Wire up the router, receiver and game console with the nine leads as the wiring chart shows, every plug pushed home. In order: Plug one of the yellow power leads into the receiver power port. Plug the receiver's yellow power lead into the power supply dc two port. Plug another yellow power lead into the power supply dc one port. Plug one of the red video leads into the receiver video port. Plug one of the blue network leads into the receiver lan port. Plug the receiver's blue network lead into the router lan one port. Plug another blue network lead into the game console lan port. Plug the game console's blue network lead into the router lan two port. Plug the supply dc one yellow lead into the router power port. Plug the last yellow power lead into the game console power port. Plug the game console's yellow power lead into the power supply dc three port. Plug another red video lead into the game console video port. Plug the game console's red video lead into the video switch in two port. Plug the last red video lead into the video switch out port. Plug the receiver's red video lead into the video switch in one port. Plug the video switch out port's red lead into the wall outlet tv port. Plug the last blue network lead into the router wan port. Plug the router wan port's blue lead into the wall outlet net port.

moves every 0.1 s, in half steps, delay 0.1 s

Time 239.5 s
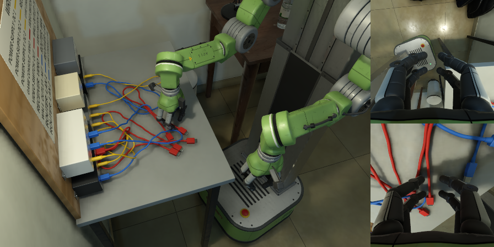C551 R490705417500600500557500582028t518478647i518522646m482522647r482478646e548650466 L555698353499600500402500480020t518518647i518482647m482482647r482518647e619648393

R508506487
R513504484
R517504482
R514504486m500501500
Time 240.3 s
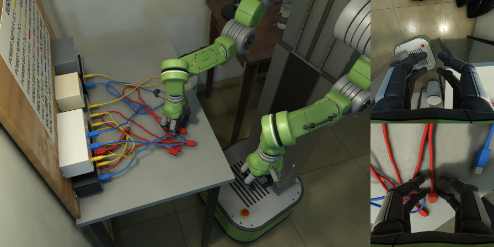C551 R493707412500600500557500582028t518478647i518522646m482521646r482479646e548651466 L555698353499600500402500480020t518518647i518482647m482482647r482518647e619648393

Rm500501501
Ri500499501
Rt500505500i500496500m500496500r500504500
Rr500505500
Rt500505500i500495500m500495500r500505500
Rt500505500i500495500m500496500r500505500
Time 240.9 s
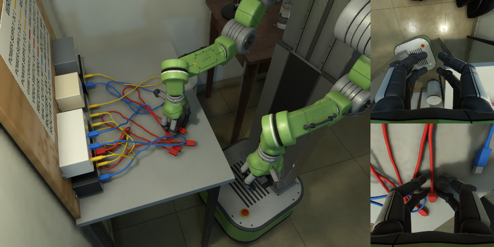C551 R493707412500600500557500582021t518483647i518519646m482519646r482482647e548651466 L555698353499600500402499480020t518518647i518482647m482482647r482518647e619648393

Rt500505500i500496500m500496500r500505500
Rt500505500i500495500m500500501r500501500
Rt500505500i500495500m500501500
Rt500505500i500495500
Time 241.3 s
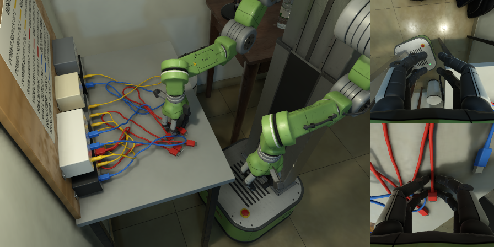C551 R493707412500600499557501582010t518489647i518514646m482517647r482483647e548651466 L555698353499600500402499480020t518518647i518482647m482482647r482518647e619648393

Rt500505500i500495500
Rt500505500i500495500
R502506503t500506500i500495500
Rt500507499i500494499
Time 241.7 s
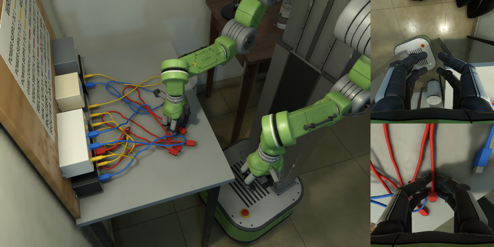C551 R493707412499600500557501582003t518492648i518511647m482518647r482483647e548651466 L555698353499600500402499480020t518518647i518482647m482482647r482518647e619648393

Rt500504499i500496499m500498500r500502500
Rt500520489i500472485m500474489r500526488
Rt500535475i500453464m500454469r500546469
Rt500544461i500444443m500445450r500554450
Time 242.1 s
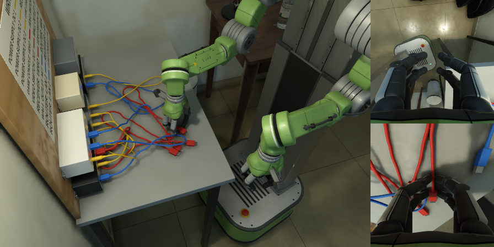C551 R493707412499600500557501582002t518494647i518511647m482516646r482487646e548651466 L555698353499600500402499480020t518518647i518482647m482482647r482518647e619648393

R502502503t500543462i500444444m500446451r500552451
R502494503t500542463i500444445m500446452r500552452
R501476502t500542464r500551453
R500454500
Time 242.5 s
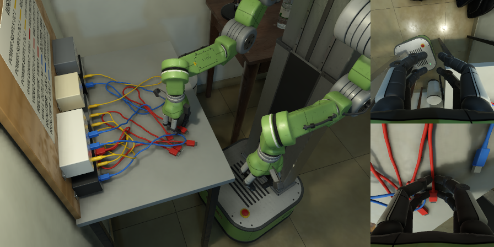C551 R494706412500600500557500582001t518494646i518511647m482516646r482488645e548651466 L555698353499600500402500480020t518518647i518482647m482482647r482518647e619648393

R500448500
R500456500
R500472500
R500488500
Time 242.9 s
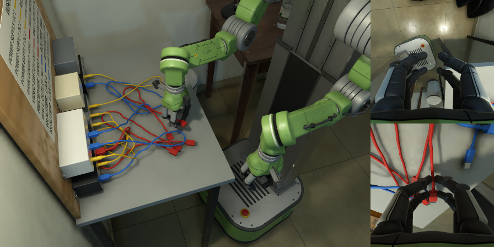C551 R493696412500600500557500582001t518494646i518511647m482516646r482488645e547647466 L555698353499600500402500480020t518518647i518482647m482482647r482518647e619648393

hold
hold
hold
R489484498500504500500
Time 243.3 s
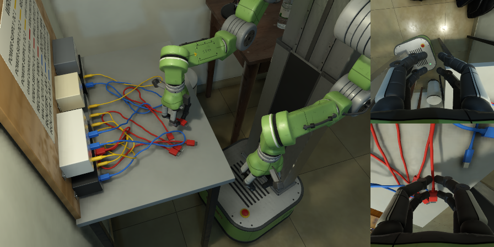C551 R493696412500600500557500582001t518494646i518511647m482516646r482488645e547647466 L555698353499600500402500480020t518518647i518482647m482482647r482518647e619648393

R472468497500508500500
R448446494500512500500
R427426491500516500500
R410420488500520500500
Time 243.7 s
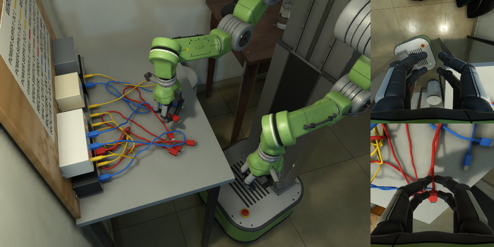C551 R485687411500600500563500578001t518494646i518511647m482516646r482488645e543644462 L555698353499600500402499480020t518518647i518482647m482482647r482518647e619648393

R402424486500522500500
R394434489500526500500
R391448498500530500500
R399472521500538500500
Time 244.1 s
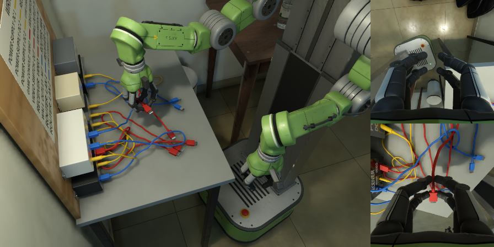C551 R463672408501600500576499565001t518494646i518511647m482516646r482488645e526634450 L555698352499600500402499480020t518518647i518482647m482482647r482518647e619648393

R419496549498546501500e452490500
R452522580499554503500e488512525
R484542602499558503500
R501552614498562501500
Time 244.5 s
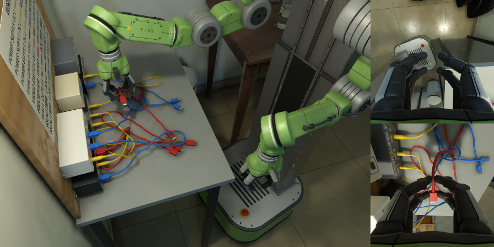C551 R448673421501600499594499534001t518494646i518511647m482516646r482488645e515631449 L555699352500600500402500480020t518518647i518482647m482482647r482518647e619648394

R505550619498564501500
R496544620500570500500
R484536621500576500500
R466526619500580500500
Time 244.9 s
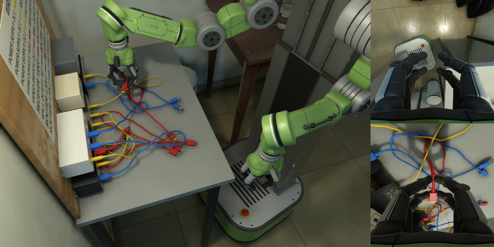C551 R447683447500600496599500484001t518494646i518511647m482516646r482488645e521640458 L555698353499600500402499480020t518518647i518482647m482482647r482518647e619648393

R449516615500584500500
R436508610498584501500
R427504604499582503500
R421504598501576502500
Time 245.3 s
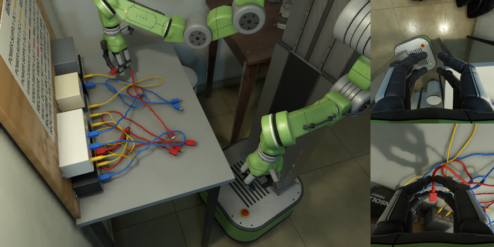C551 R435687471497600495570498429001t518494646i518511647m482516646r482488645e513644465 L555698353499600500402499480020t518518647i518482647m482482647r482518647e619648393

R420512589501566502500
R428532572501544502500
R437550554502524503500
R448554530502510503500
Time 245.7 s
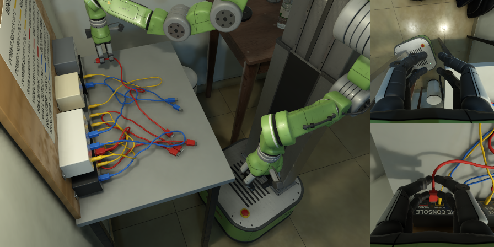C551 R417694491496600497533498406001t518494646i518511647m482516646r482488645e494642475 L555698353499600500402500480020t518518647i518482647m482482647r482518647e619648393

R457546507
R469528497
R480512492
R490504492
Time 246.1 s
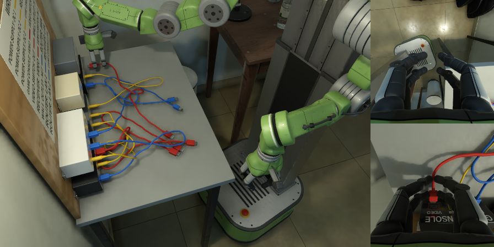C551 R410701492496600497532499405001t518494646i518511647m482516646r482488645e489641476 L555698353500600500402500480020t518518647i518482647m482482647r482518647e619648394

hold
hold
hold
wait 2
R503496498
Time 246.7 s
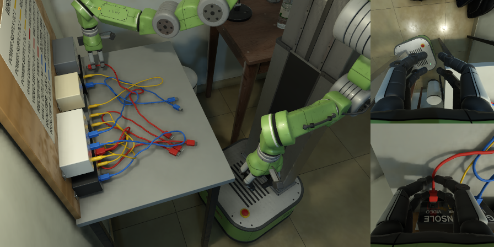C551 R409702491495600497532499405001t518494646i518511647m482516646r482488645e488640476 L555698353500600500402500480020t518518647i518482647m482482647r482518647e619648393

hold
R503496498
hold
hold
R500498500
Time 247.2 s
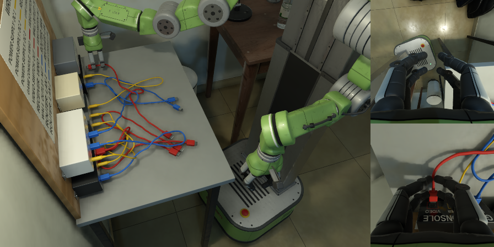C551 R410701491495600497532499405001t518494646i518511647m482516646r482488645e488640475 L555698353500600500402500480020t518518647i518482647m482482647r482518647e619648393

R497498499
R492498498501502502500
R489498498
R488498496
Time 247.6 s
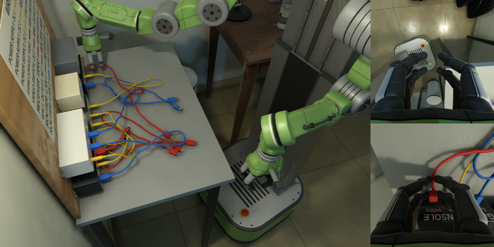C551 R408702491495600498531500405001t518494646i518511647m482516646r482488645e487640475 L555698353500600500402500480020t518518647i518482647m482482647r482518647e619648393

R489498495
R492496496
R493496497
hold
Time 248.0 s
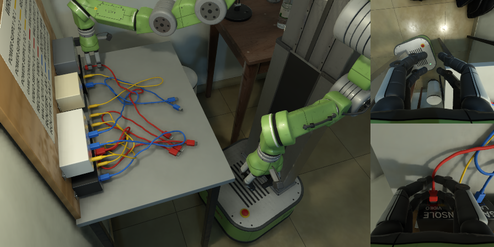C551 R406702490495600498531500405001t518494646i518511647m482516646r482488645e485638475 L555698353499600500402500480020t518518647i518482647m482482647r482518647e619648393

hold
hold
R494496499
R491496497
R485496496
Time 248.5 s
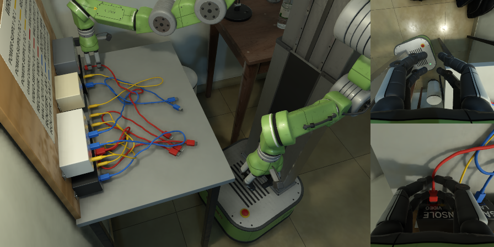C551 R406702490495600498531499405001t518494646i518511647m482516646r482488645e484638475 L555698353499600500402500480020t518518647i518482647m482482647r482518647e619648393

R481496493
R484498494
Rr500551454
R491496497499500503500
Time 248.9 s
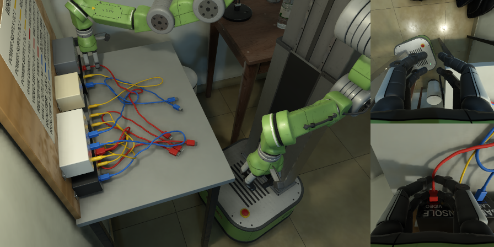C551 R405702490495600498531499405001t518494646i518511647m482516646r482488645e482636475 L555698353499600500402499480020t518518647i518482647m482482647r482518647e619648393

R494496499
R499496498
R502496499
hold
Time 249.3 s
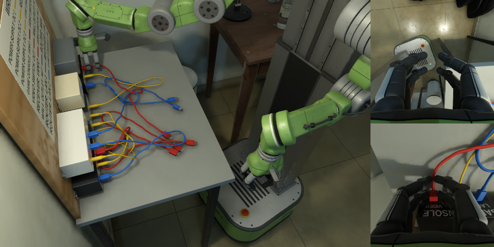C551 R405702490495600497532499405001t518494646i518511647m482516646r482488645e483637475 L555698353499600500402500480020t518518647i518482647m482482647r482518647e619648393

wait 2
Rt500539469i500448453m500449459r500548460
Rt500520486i500466478m500466481r500530482
Rt500494498i500498497m500494498r500502499
Rt500485500i500511500m500505501r500491502
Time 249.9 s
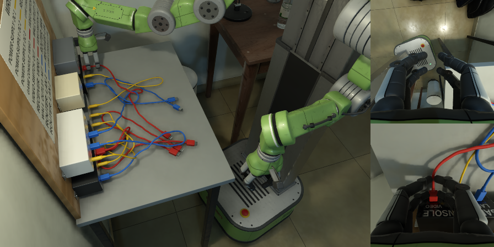C551 R405702490494600497531499405001t518493647i518511647m482516646r482488645e484637475 L555698353500600500402500480020t518518647i518482647m482482647r482518647e619648393

Rt500485501i500514501m500506501r500491502
Ri500514501m500506500r500491501
Rt500497500i500505500m500503500r500496500
Ri500501500m500501500r500500499
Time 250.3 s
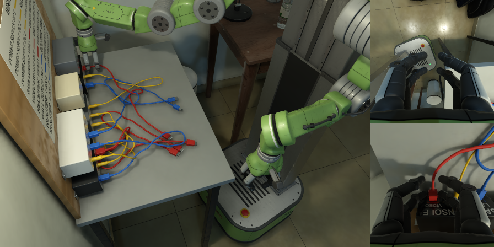C551 R404702490494600497531499405030t518477647i518523647m482522647r482477647e484637475 L555698353500600500402500480020t518518647i518482647m482482647r482518647e619648393

R506492501i500498500m500499500r500501500
R508486502r500501500
R518474502
R533464507500498500500
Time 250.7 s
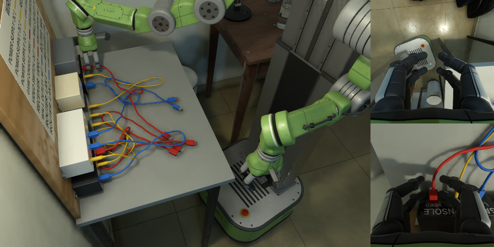C551 R405700490494600497531499405028t518478646i518522646m482522647r482478647e485638475 L555698353500600500402500480020t518518647i518482647m482482647r482518647e619648394

R552464499500490500500
R569470478501474497500
R578480451501454497500
R581490422501436497500
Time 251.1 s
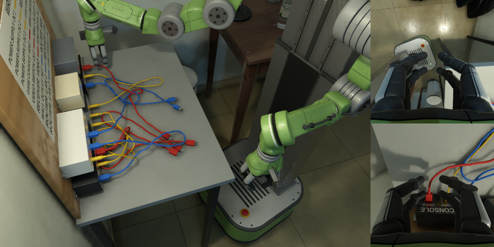C551 R417693488494600497544500410028t518478646i518522646m482522647r482478647e497644472 L555698353500600500402500480020t518518647i518482647m482482647r482518647e619648394

R578496405502426496500
R576494397502422496500
R573490394501420497500
R570484391501418497500
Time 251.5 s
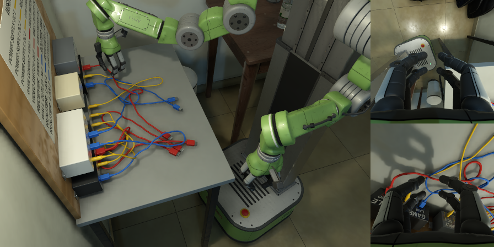C551 R433692467497600497584500446028t518478646i518522646m482522647r482478647e512647464 L555698353500600500402500480020t518518647i518482647m482482647r482518647e619648393

R560474391501420497500
R548462389502424499500
R535454386502428499500
R521446387502430499500
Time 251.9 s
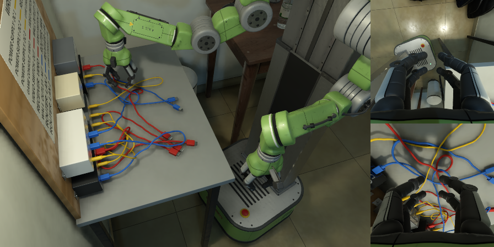C551 R444686447499600498600501494028t518478646i518522646m482522647r482478647e518644459 L555698353500600500402500480020t518518647i518482647m482482647r482518647e619648393

R508442389502434499500
R501438389502440499500e470438458 Le500502500
R507444395500444500500e478438459 Le500504500
R525458404498444501500
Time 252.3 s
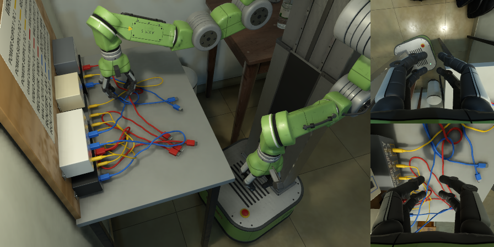C551 R446672420500600500588500547028t518478646i518522646m482522647r482478647e514630448 L555698353500600500402500480020t518518647i518482647m482482647r482518647e619649393

R549488429498450501500
R572522457500462500500
R586554481500474500500 Le500492500
R587578497497484499500
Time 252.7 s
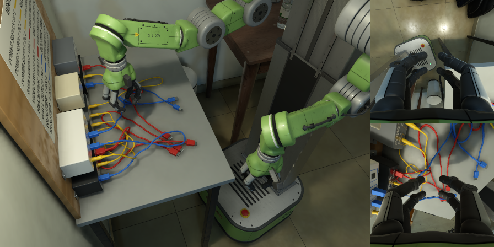C551 R456672407500600501570500572028t518478646i518522646m482522647r482478647e519630446 L555699352500600500402500480020t518518647i518482647m482482647r482518647e619649393

R583590505497492499500
R575592505
R563578504
R545554503
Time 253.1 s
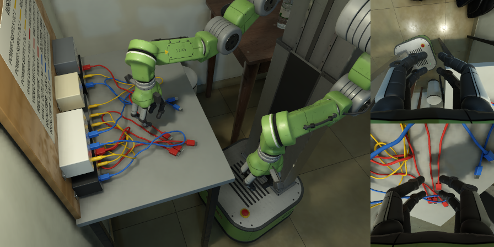C551 R476692407500600500564500577028t518478646i518522646m482522647r482478647e535644455 L555698353500600500402500480020t518518647i518482647m482482647r482518647e619648393

R526530502
hold
R503502501500498500500
R500498500
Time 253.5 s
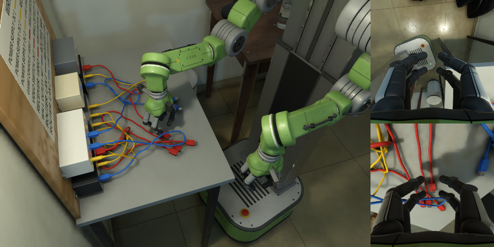C551 R480698407500600500564500577028t518478646i518522646m482522647r482478647e538646457 L555698353499600500402500480020t518518647i518482647m482482647r482518647e619648393

hold
R498502501500496500500t500497500i500503500m500504500r500497500
R497510499500490500500
R494520499500482500500i500503500m500503500
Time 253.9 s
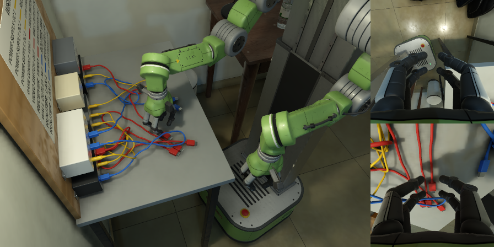C551 R480698407500600500561500579031t518476646i518523646m482523647r482477647e537646457 L555698353499600500402500480020t518518647i518482647m482482647r482518647e619648393

R493530497500476500500
R494534499500480500500
R497530499500488500500
R498522501
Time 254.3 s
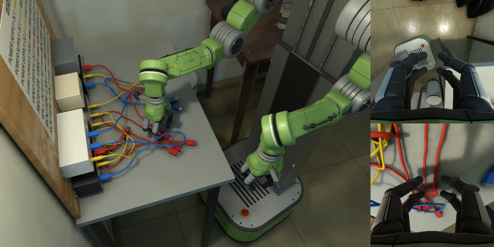C551 R479705406500600500550500587034t518475646i518525646m482525647r482475647e537648456 L555698353499600500402500480020t518518647i518482647m482482647r482518647e619648393

R501516502
R501508502
hold
R501504502
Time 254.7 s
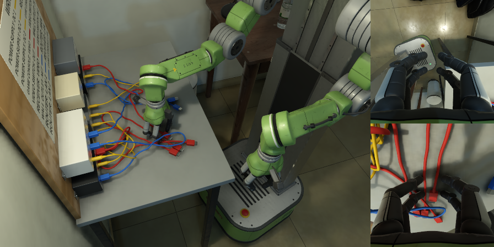C551 R478707406500600500548500587034t518475646i518525646m482525646r482476646e537648456 L555698353499600500402499480020t518518647i518482647m482482647r482518647e619648393

Rr500498500
Rr500498501
Rt500504500i500495500m500495500r500503501
hold
Rt500504500r500504500
Rt500504500i500495500m500495500r500505500
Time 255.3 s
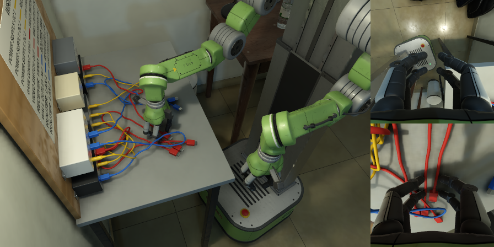C551 R478707406500600500548500587027t518479646i518521646m482521646r482477647e536648456 L555698353499600500402500480020t518518647i518482647m482482647r482518647e619648393

Rt500504500m500495500r500505500
Rt500504500i500495500r500505500
Rt500504500i500495500m500495500r500505500
Rt500505500i500495500m500495500r500505500
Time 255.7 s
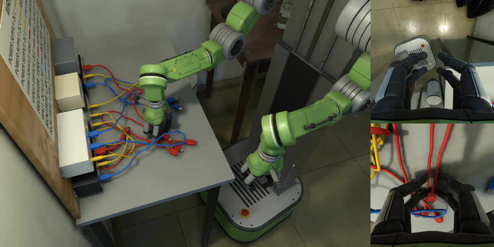C551 R478707406500600500549500587018t518483646i518517646m482518647r482481647e537648456 L555698353499600500402500480020t518518647i518482647m482482647r482518647e619648393

Rt500505500i500495500m500499500r500505500
Rt500505500i500495500r500506500
Rt500505500i500495500
Rt500505500i500494500r500507500
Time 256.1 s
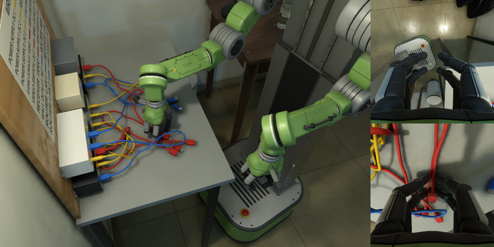C551 R478707406500600499549501587008t518488647i518512647m482517647r482482647e536648456 L555698353499600500402500480020t518518647i518482647m482482647r482518647e619648393

Rt500506500i500494500m500499500r500508499
Rt500506500i500494500
Rt500507499i500492499r500504499
Rt500512494i500484492m500485494r500517493
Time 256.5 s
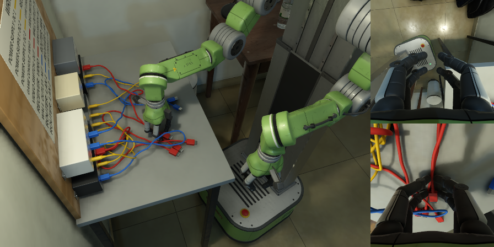C551 R478707406499600499549501587003t518491648i518510648m482518647r482484648e536648456 L555698352499600500402500480020t518518647i518482647m482482647r482518647e619648393

Rt500529482i500461473m500461478r500540476
Rt500542467i500447449m500446457r500555453
R502502503t500544463i500444442m500445450r500556446
R504494502m500445451r500556447
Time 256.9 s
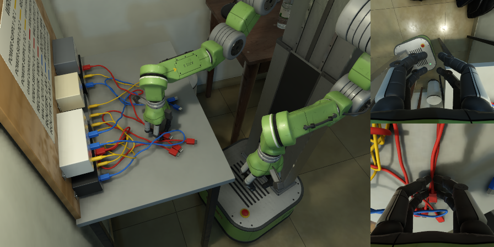C551 R478707406500600500549500587000t518493647i518509647m482515646r482487647e537648456 L555698353499600500402500480020t518518647i518482647m482482647r482518647e619648393

R504478502i500445443
R501454502r500555448
R500446500t500542465i500445444
R502456499
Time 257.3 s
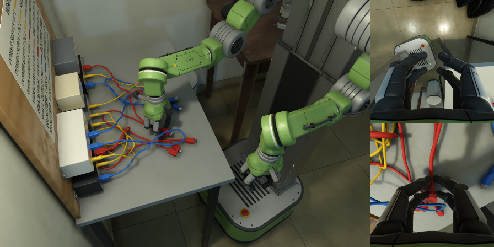C551 R478699406500600500549500587000t519493646i518509647m482515646r482487646e536646456 L555698353500600500402500480020t518518647i518482647m482482647r482518647e619648393

R503472501
hold
hold
hold
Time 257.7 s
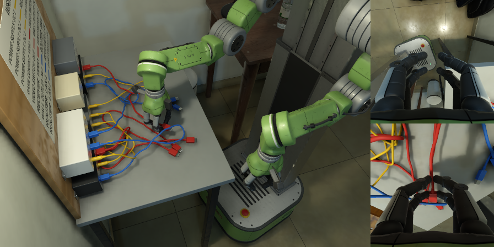C551 R478696406500600500549500587000t519493646i518509647m482515646r482487646e536644456 L555698353500600500402500480020t518518647i518482647m482482647r482518647e619648393

hold
hold
R499500503
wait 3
R490484499500504500500
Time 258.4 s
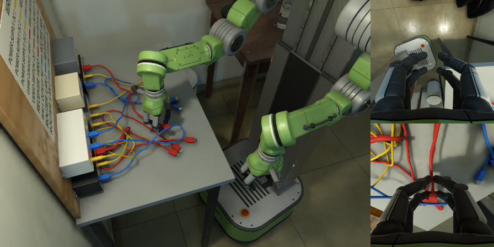C551 R478696406500600500549500587000t519493646i518509647m482515646r482487646e536644456 L555698353499600500402500480020t518518647i518482647m482482647r482518647e619648393

R477464501500508500500
R458436502500516500500
R441414501500522500500
R427404503500528500500
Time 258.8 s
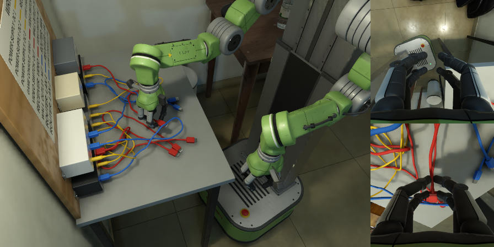C551 R471686406500600500556500583000t519493646i518509647m482515646r482487646e529638452 L555698353499600500402500480020t518518647i518482647m482482647r482518647e619648393

R422408509500532500500
R420432524500542500500
R426464544498552501500
R448504573499564503500
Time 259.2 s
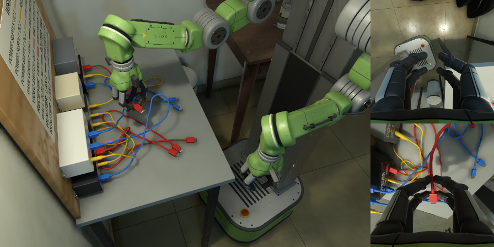C551 R456670409501600500574500568000t519493646i518509647m482515646r482487646e519630447 L555698352499600500402500480020t518518647i518482647m482482647r482518647e619648393

R472534598501572502500
R487546614501576502500
R490542619499580503500
R480530621499586503500
